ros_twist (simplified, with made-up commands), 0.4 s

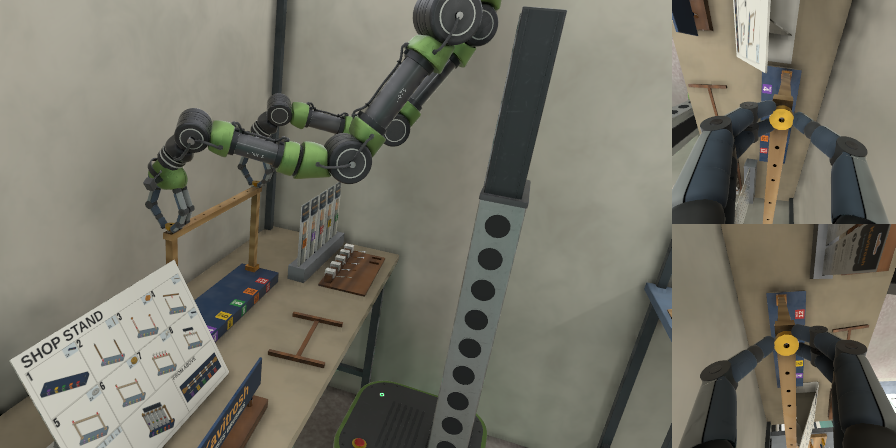R 604 89 334, -4 0 -100, -100 -8 4, 17, tips 0 -17 144, 12 17 146, -12 18 146. L 589 516 336, -4 0 -100, 100 7 -4, 17, tips 0 17 144, 12 -17 146, -12 -17 146. Base. Camera -125 1424 794, 30 -88 -36, -93 -36 10

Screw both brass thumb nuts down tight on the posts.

right_twist: {linear: {x: -0.003, y: -0.003, z: 0.000}, angular: {x: 0.00, y: 0.00, z: -1.65}}
right_gripper: {position: 0.003}
right_thumb: {thumb_x: 0.000, thumb_y: -0.007, thumb_z: 0.004}
right_index: {index_x: 0.000, index_y: 0.005, index_z: 0.002}
right_middle: {middle_x: 0.000, middle_y: 0.003, middle_z: 0.001}
left_twist: {linear: {x: -0.004, y: -0.005, z: -0.001}, angular: {x: 0.00, y: 0.00, z: -1.71}}
left_gripper: {position: 0.001}
left_thumb: {thumb_x: 0.000, thumb_y: 0.000, thumb_z: 0.000}
left_index: {index_x: 0.000, index_y: 0.007, index_z: -0.003}
left_middle: {middle_x: 0.000, middle_y: 0.003, middle_z: -0.001}
cmd_vel: {linear: {x: 0.000, y: 0.000}, angular: {z: 0.000}}
